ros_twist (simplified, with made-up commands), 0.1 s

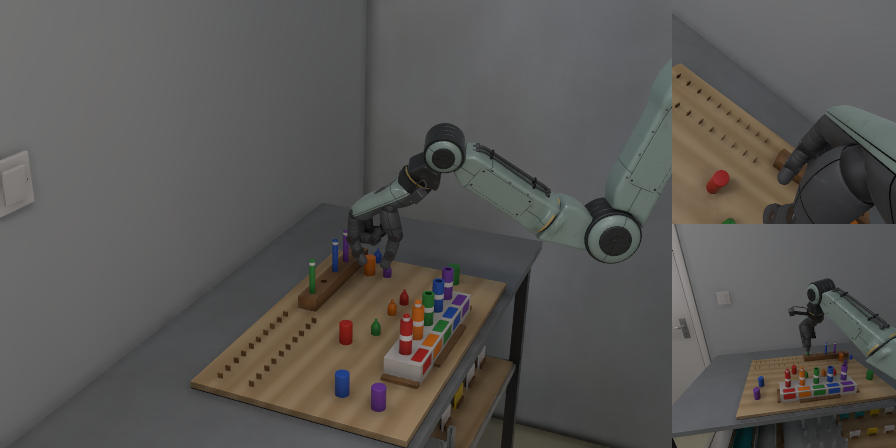R 554 300 174, -1 -1 -100, 98 20 -1, 13, tips 19 34 149, 20 79 150, 8 53 89, -14 48 79. Base. Camera -293 1582 899, 54 -74 -39, -81 -59 0

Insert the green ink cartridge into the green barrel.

twist: {linear: {x: 0.230, y: -0.045, z: -0.014}, angular: {x: 0.00, y: 0.00, z: 0.00}}
gripper: {position: 0.013}
thumb: {thumb_x: 0.000, thumb_y: 0.000, thumb_z: 0.000}
index: {index_x: 0.000, index_y: 0.000, index_z: 0.000}
middle: {middle_x: 0.000, middle_y: 0.000, middle_z: 0.000}
ring: {ring_x: 0.000, ring_y: 0.000, ring_z: 0.000}
cmd_vel: {linear: {x: 0.000, y: 0.000}, angular: {z: 0.00}}
